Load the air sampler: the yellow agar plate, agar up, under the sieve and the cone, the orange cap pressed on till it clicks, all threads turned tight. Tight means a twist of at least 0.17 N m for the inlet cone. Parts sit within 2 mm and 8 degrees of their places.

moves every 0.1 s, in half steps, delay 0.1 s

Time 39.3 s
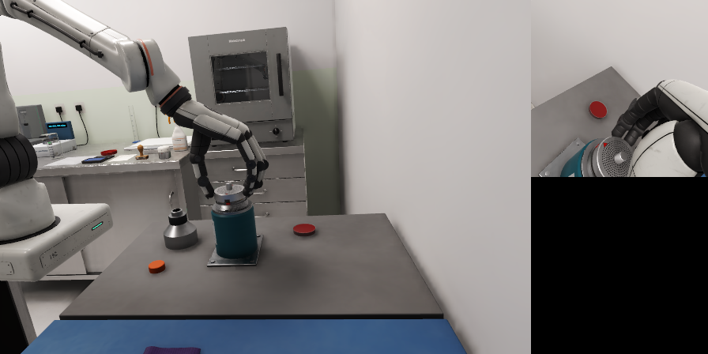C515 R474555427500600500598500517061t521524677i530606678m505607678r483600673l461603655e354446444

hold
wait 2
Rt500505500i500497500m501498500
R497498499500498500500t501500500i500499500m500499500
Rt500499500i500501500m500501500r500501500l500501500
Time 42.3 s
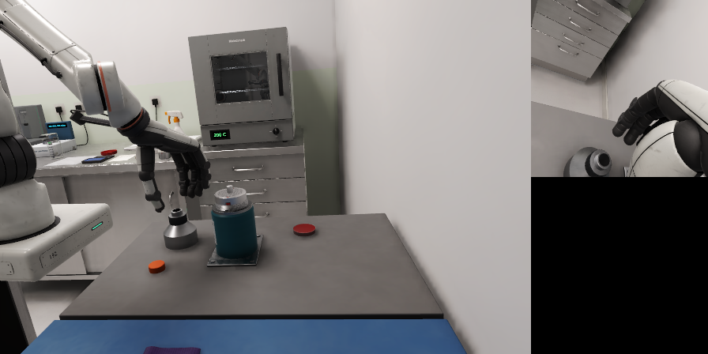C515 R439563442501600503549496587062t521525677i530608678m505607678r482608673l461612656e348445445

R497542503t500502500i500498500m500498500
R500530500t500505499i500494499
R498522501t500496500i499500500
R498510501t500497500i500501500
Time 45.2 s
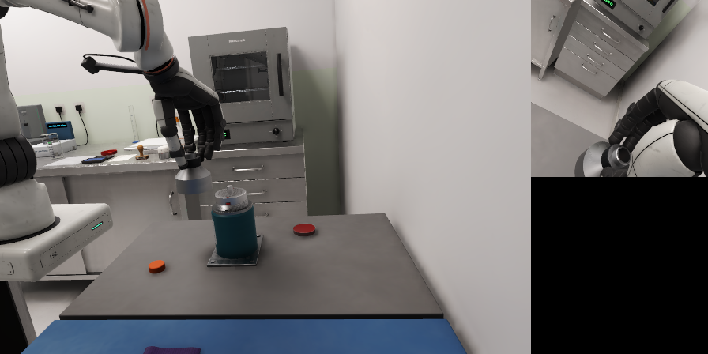C515 R454536435501600504521496598032t522540676i530592678m505594678r483587673l461590655e361448439

R579488465500476500500
R562508472500482500500
R536526482500490500500
R515534493499496498500
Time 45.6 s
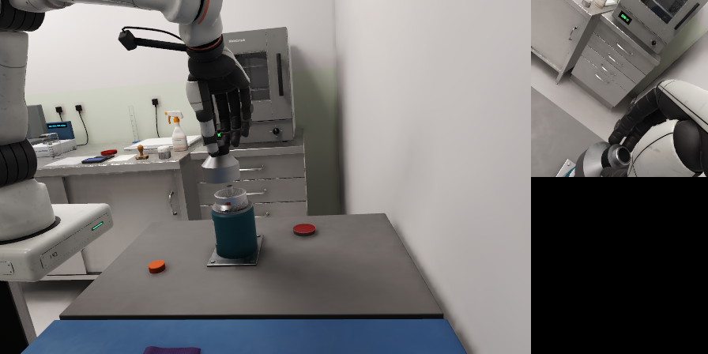C515 R471532427500600504502496600032t522540676i531592678m505594678r483587673l461590655e382457431

R501522497
R498506501
hold
hold
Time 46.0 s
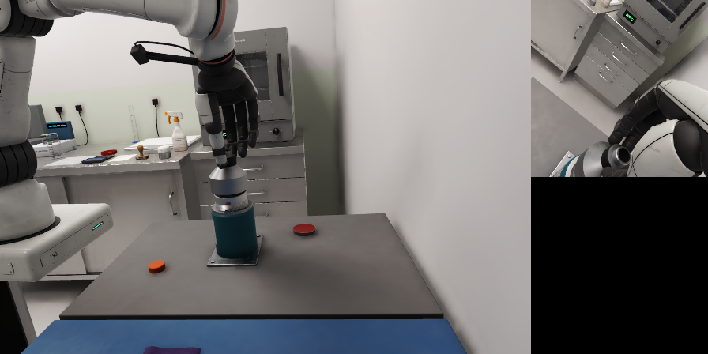C515 R473537426500600504500496600032t522540676i531592678m505594678r483587673l461590655e384459430

R499504496501500497500
R498512492503500497500
R496516495504500499500
R497516499
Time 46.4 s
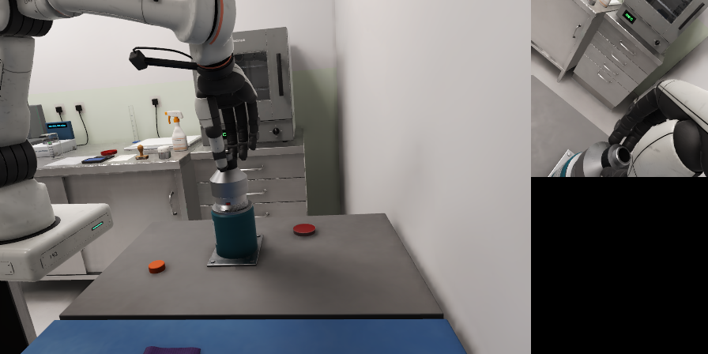C515 R473539425501600506500494600032t522540676i531592678m505594678r483587673l461590655e384459430

R498516501
R497518499
R497518499
R498514501
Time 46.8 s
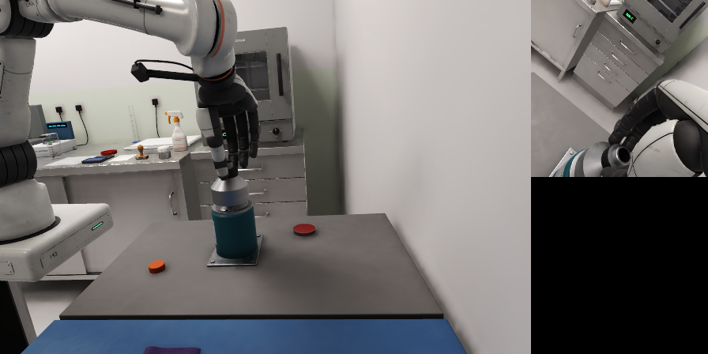C515 R473544425501600506500494600032t522540676i531592678m505594678r483587673l461590655e385459429

R498506501
R497500499
hold
hold
R498500501500518500500
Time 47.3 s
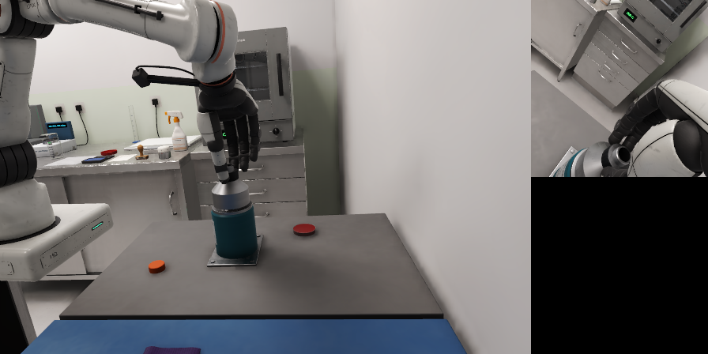C515 R473545426501600506500494600032t522540676i531592678m505594678r483587673l461590655e386460429

R498500501498542501500
R499498503494568502500
R501498502494588502500
R501498502494592502500
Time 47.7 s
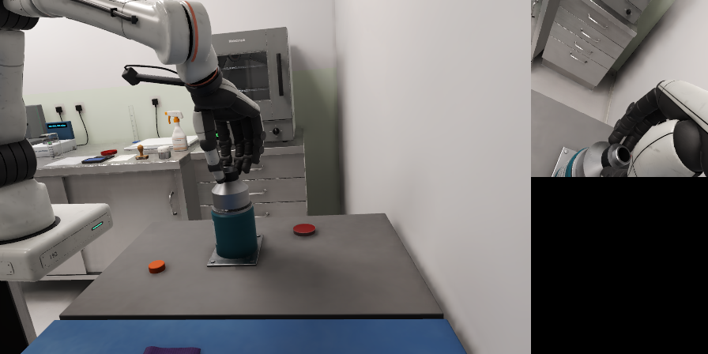C515 R473545426501600503537497593032t522540676i531592678m506594678r483587673l461590655e378455431

R500498500494584502500
R501498497494576502500
R501498497496572501500
R501498496496568501500
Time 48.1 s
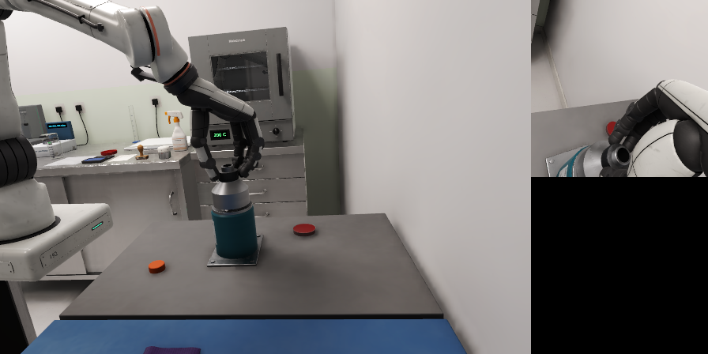C515 R474545427498600501584501554032t523540676i531592678m506594678r483587673l461590655e361448440

R500498494497560499500
R498500494496552499500
R498500494496548501500
R498500494496544501500
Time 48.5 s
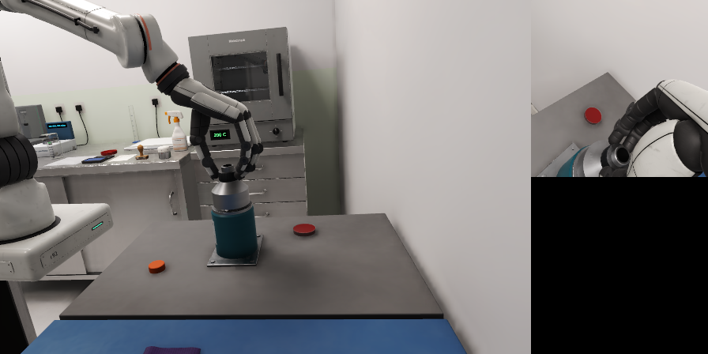C515 R474545427499600501599501513032t523540676i531592678m506593678r483587673l461590655e351445445

R498500492498540501500
R498500492498540501500
R498500492499540503500
R498500492497540503500
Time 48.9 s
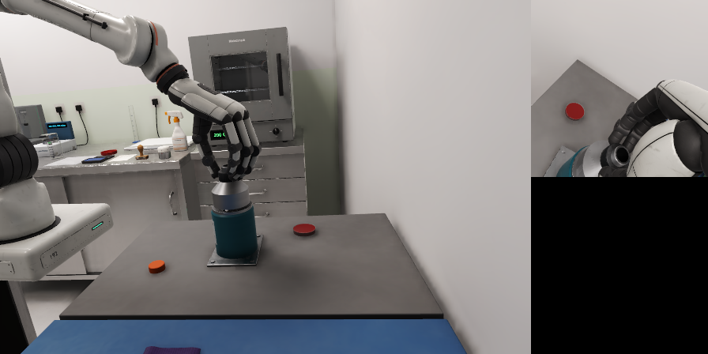C515 R475545427500600502598501482032t524540676i531592678m506593678r483587673l461590655e347445447

R498500492497542503500
R496500493499546503500
R496500493499548503500t497523493
R495502491499556503500
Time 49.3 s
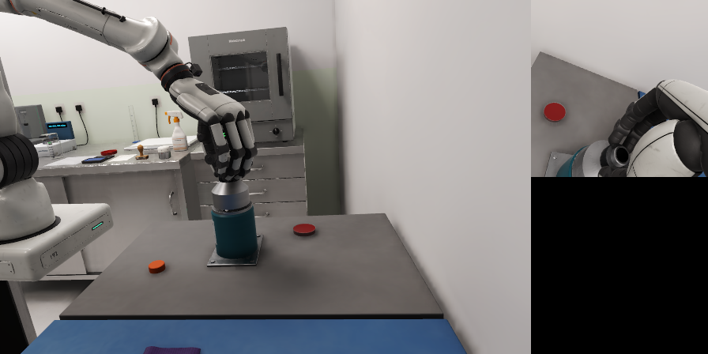C515 R475545427500600502587501451032t525539676i531592678m506593678r483587673l461590655e347445448

R495500491499562503500
R495502491499574504500
R494502489499588504500
R494502489499596504500
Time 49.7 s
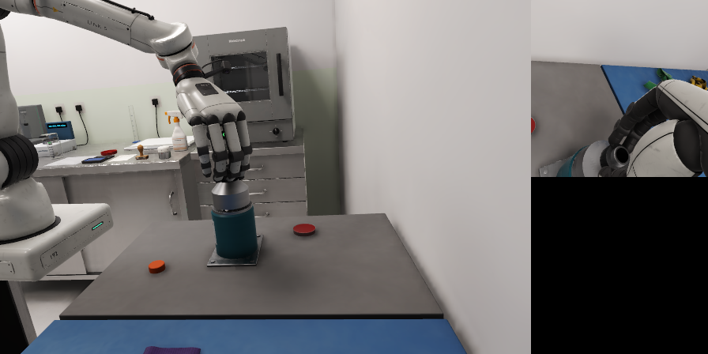C515 R476545427501600502552501415032t524539676i531592678m506592677r483587673l461590655e354446449

R493502490501600504500
R491502492501604504500
R491502492502604506500t496524493i498490497
R490502495502604506500
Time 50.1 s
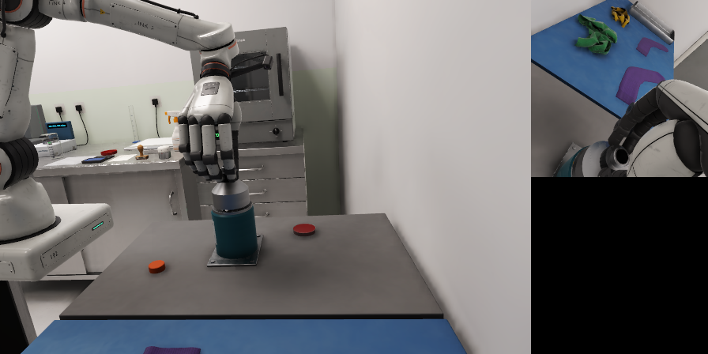C515 R476545425502600501479501402032t524537677i531590677m506591677r483587673l461590655e374451451

R490502495503604503500
R488502495503606503500
R489502497503604503500
R491502499503604501500i499492498m501495498
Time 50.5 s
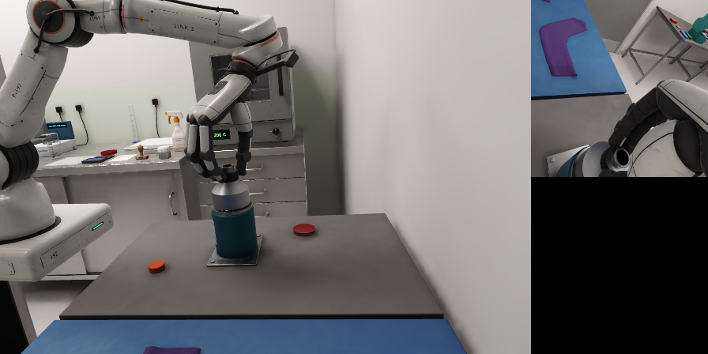C515 R475545425502600500416502446032t522537677i530589677m506591677r483587673l461590655e394463449

R492502500503604501500
R492502500504598501500
R492502500504590501500
R492500502504582501500t502526493
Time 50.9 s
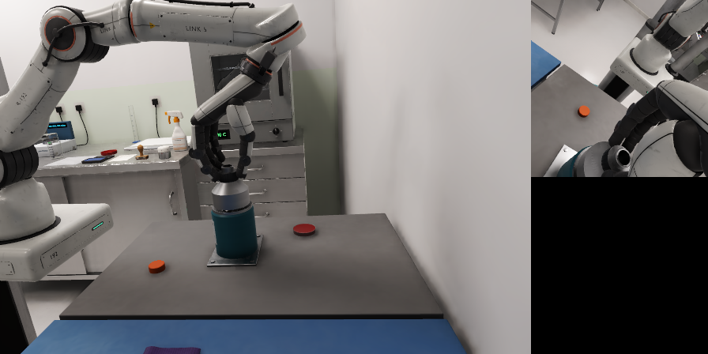C515 R474545424502600499402502518032t519537676i530589677m506592677r483587673l461590655e404472440

R495500504503578501500
R495500504502574499500
R496500501503564497500
R496500501503552497500
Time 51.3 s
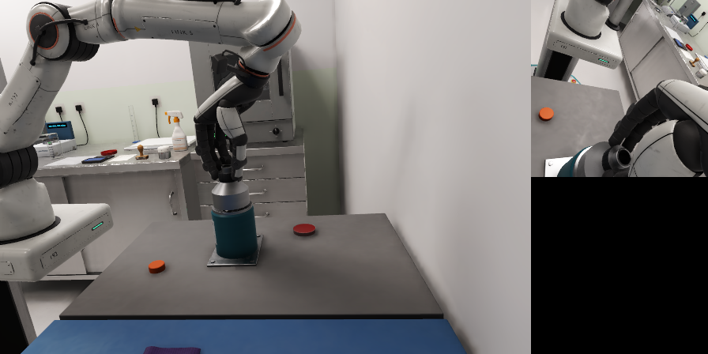C515 R473545425500600498427502569032t518538676i530590677m506593677r483587673l461590655e402472434

R496500501502532499500t505525493m500492498
hold
R498500501
hold
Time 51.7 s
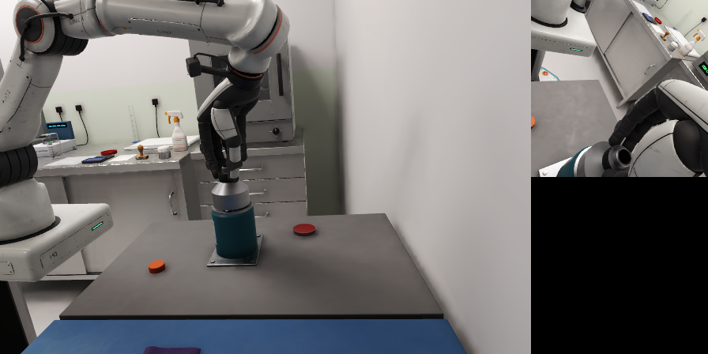C515 R473545425500600499442501582032t519538676i530590677m505593678r483587673l461590655e399469431

Rt504522494i499492498
Rt502510498i500496499m500496499
R498500501499498498500t499500500i501500500m500501500
Rt500499500i500501500r500501500l500501500
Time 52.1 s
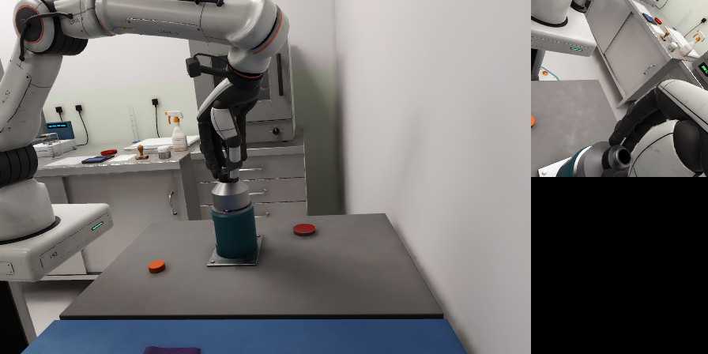C515 R473545425500600499442501582033t520538676i530591678m505593678r483587673l461590655e399469431

R498500501500498500500t500499500i499502500m500502500r500502500l500502500
R498498501500496500500t500498500i499502500m500502500r500503500l500503500
R498498501500494500500t500496500i500504500m500504500r500505500l500505500
R497498499499480498500i500506500m500504500r500510500l500510500
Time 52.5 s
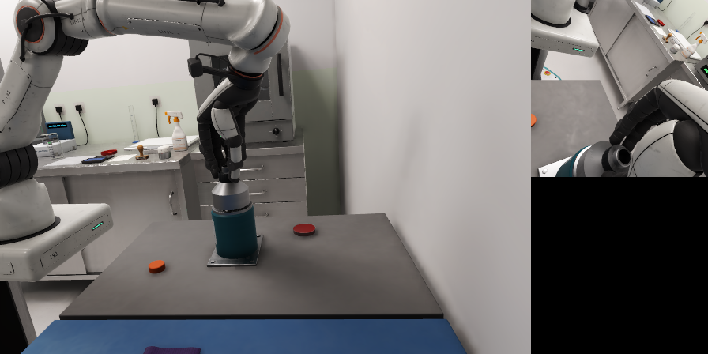C515 R473545425501600499440501580038t520535677i529594678m505596678r483590673l461592655e399469431

R497500499499464498500t501498500r500510500l500510500
R498500501500448500500i500503500r500506500
R500500500498434501500t501501500
R502500499498426501500
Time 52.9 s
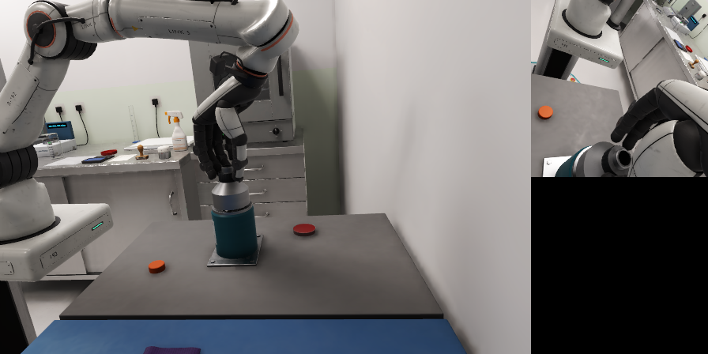C515 R473545425502600500418502558045t520533677i529599678m505600678r482600673l461603655e402471433

R500500500498422501500
R500500500498416501500t501500500
R500500500498408501500
R500500500496400501500
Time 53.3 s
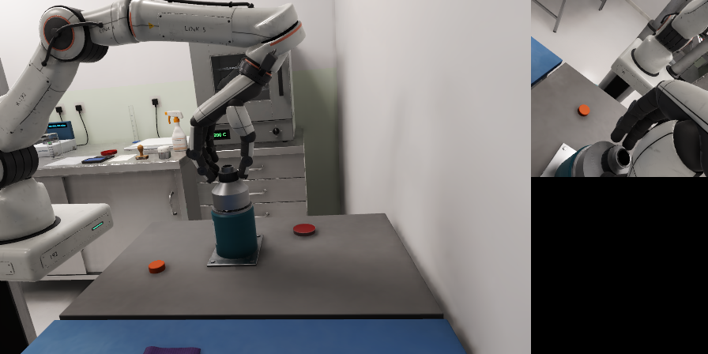C515 R474545425502600501400502499045t521533676i530599678m505600678r482600673l461603655e404472440

R500498500496394499500
R499496503497394499500
R499496503497396499500
R501496502497394499500
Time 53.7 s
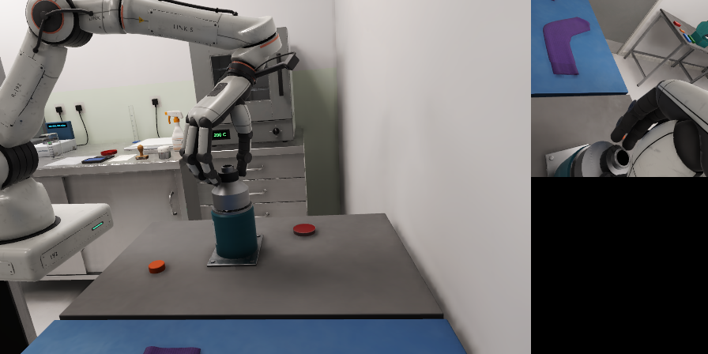C515 R475546425501600502430502428046t522532677i530599678m505600678r482600673l461603655e394463449

R499494503499396498500
R499494503499400498500
R498496501499398498500t499502500
R499496503499400496500t499501500
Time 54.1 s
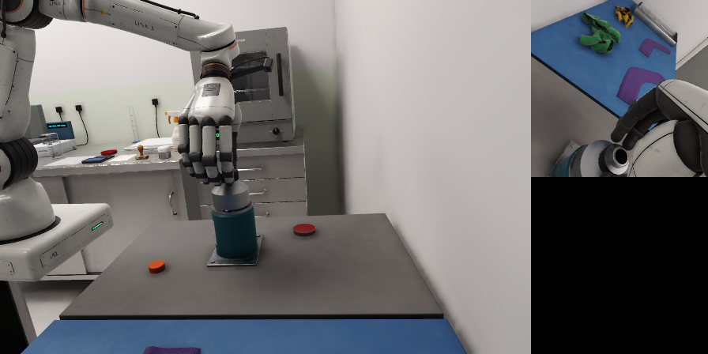C515 R475546425499600502501502400046t522533677i530599678m505600678r482600673l461603655e374451451

R496496501499400496500
R494494502501402496500
R494496502501416496500
R496496501501430496500
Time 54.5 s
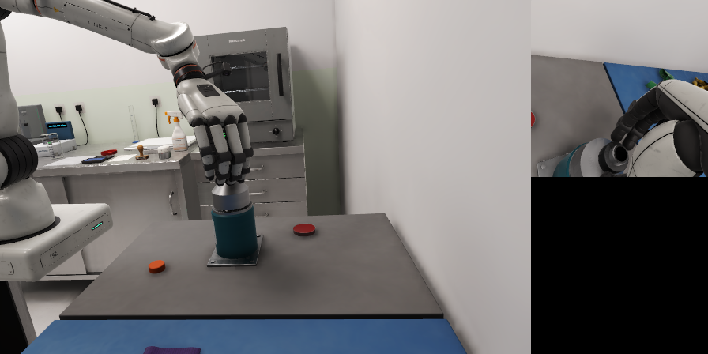C515 R475546426498600501568503427045t521533677i530599678m505600678r482600673l461603655e355446448

R498496501501442497500
R498494501501448497500
R497496499501454497500
R497496499501458497500
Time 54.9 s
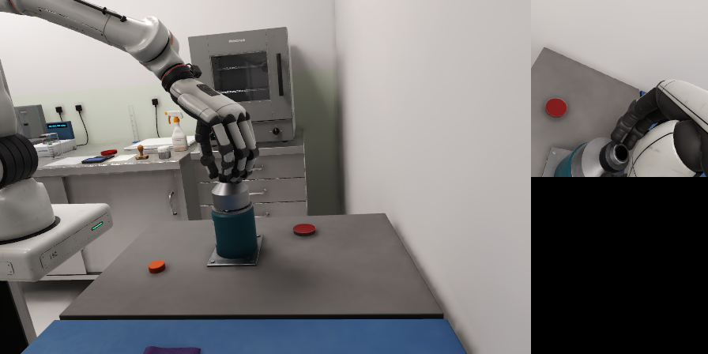C515 R474546427497600500593502463045t521533677i530599678m505600678r482600673l461603655e348445448

R497496499503460497500
R497496499503460497500
R497498499501460497500
R497498499502460499500
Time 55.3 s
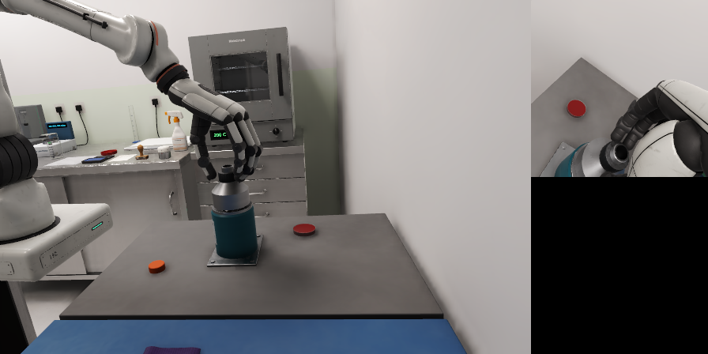C515 R474545426498600500600502492045t521533677i530599678m505600678r482600673l461603655e348445447

R497498499502456499500
R499498498502452499500
R500496500501448497500
R497496499501442497500
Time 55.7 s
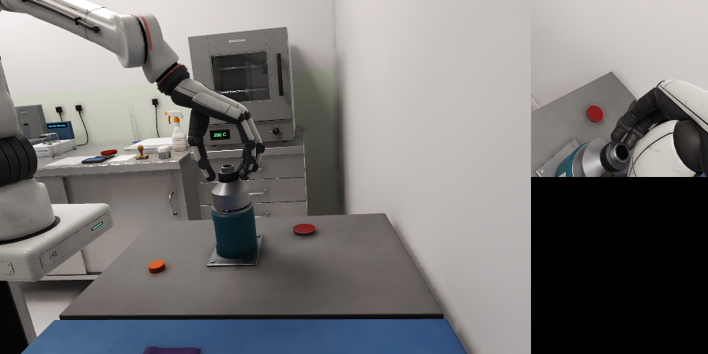C515 R474546426498600499596502527045t521533677i530600678m505600678r482600673l461603655e352445445

R497498499502436499500
R497500499503426501500
R497500497503418501500
R497498497503408501500
